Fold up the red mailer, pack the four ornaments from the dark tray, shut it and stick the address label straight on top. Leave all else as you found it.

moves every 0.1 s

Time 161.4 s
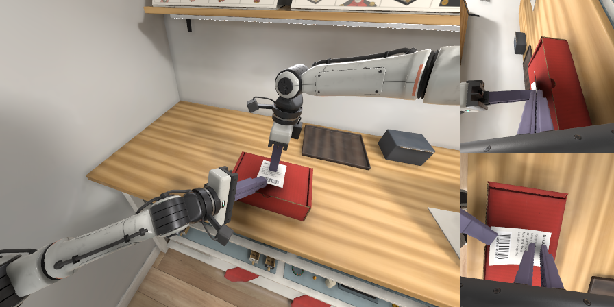C542 R535604350500600500536500593012e583516295 L524599332576532556486593465000e403590269 E500542

hold
hold
L500498500500500500514
L500496500
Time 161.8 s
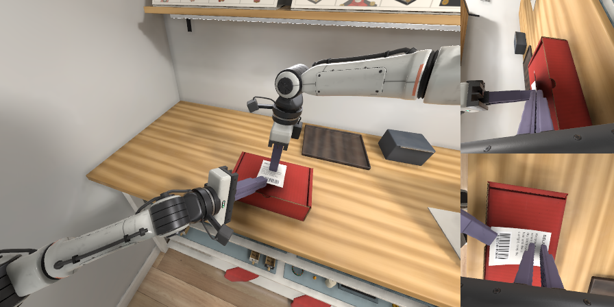C542 R535604350500600500536500593012e583516295 L524599332576532556486593465000e403590269 E500542

L500496500
L498496498
R501499500 L491494492
R501494497 L483491487500500500516
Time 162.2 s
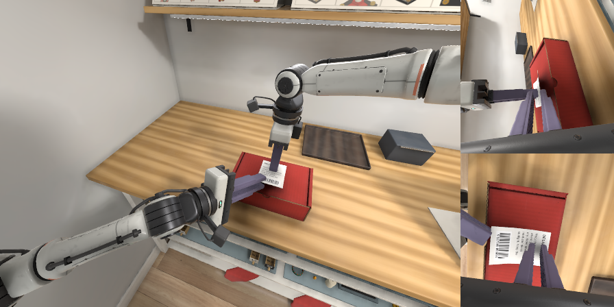C542 R535603349500600500536500593012e583516295 L521596330576532556486593465025e401589268 E500542

R494493480e507487494 L478487484
R487497464e509484492 L478484483
R490505472e506494496 L486489489
R496511490e501502500
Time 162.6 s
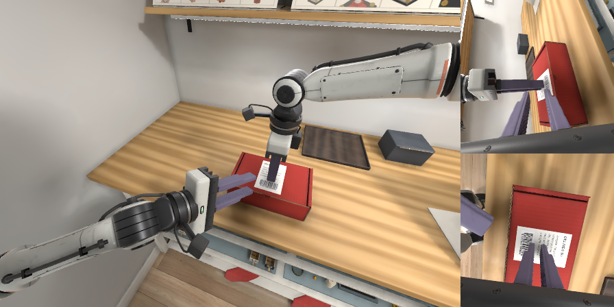C542 R531604339500600501536499593012e586512293 L514592324576532556486593465030e393585264 E500542

R500510499 L501500501
R500503500
R500498500
R500492498
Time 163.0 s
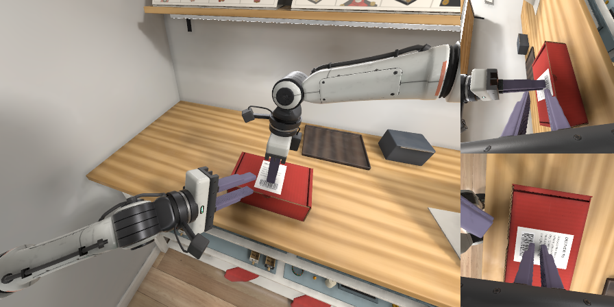C542 R531604339500600500536499593012e586512293 L514591324576532556486593465030e393585264 E500542

R497492490 L500500500
R493497482
R494505487
R498511495
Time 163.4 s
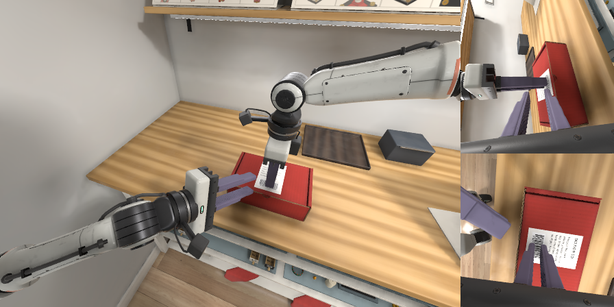C542 R529604333500600501536499593012e587511292 L514591324576532556486593465030e393585264 E500542

R500510499
hold
hold
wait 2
R501487500e501493497 L500500501500500500526
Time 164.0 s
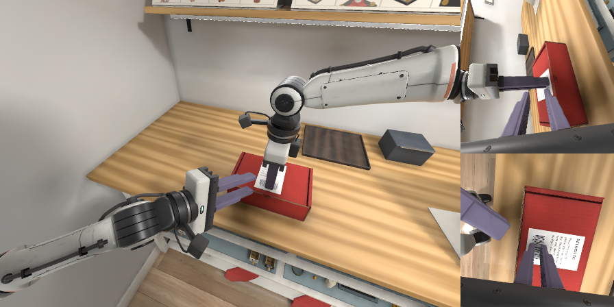C542 R529605333500600501536499593012e587511292 L514591324576532556486593465030e393585264 E500542

R504471501500499501540e507485491
R515460502501499504540e522484483
R527459501502500507540e536489477 L500500499
R534459502502500508540e542493472
